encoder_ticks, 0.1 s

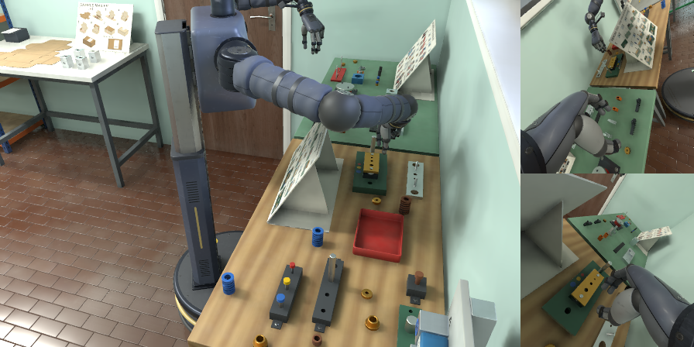R joints 86 55 -104 94 120 -46 -58, 523 -203 954, 1 3 -100, 19 98 3, 30, tips 14 25 124, 24 70 125, 6 69 125, -10 40 66, -21 39 60. L joints 103 90 -98 103 123 -75 -60, 418 400 1093, 0 0 -100, -33 94 0, 57, tips 15 -11 124, 24 -82 125, 6 -83 126, -10 -40 66, -21 -40 59. Torso joints 760. Base. Camera -6 -1329 1672, 9 82 -56, 99 -13 -4
3024,2677,861,3112,3413,1526,1390,30,14,25,124,24,70,125,6,69,125,-10,40,66,-21,39,60,3218,3068,932,3219,3446,1195,1360,57,15,-11,124,24,-82,125,6,-83,126,-10,-40,66,-21,-40,59,760,0,0,2048

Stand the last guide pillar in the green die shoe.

3040,2776,843,3160,3398,1549,1423,30,15,25,124,24,70,125,6,69,125,-10,40,66,-21,39,60,3221,3068,934,3220,3446,1192,1363,56,15,-11,124,24,-82,125,6,-83,126,-10,-40,65,-21,-40,59,758,0,0,2048
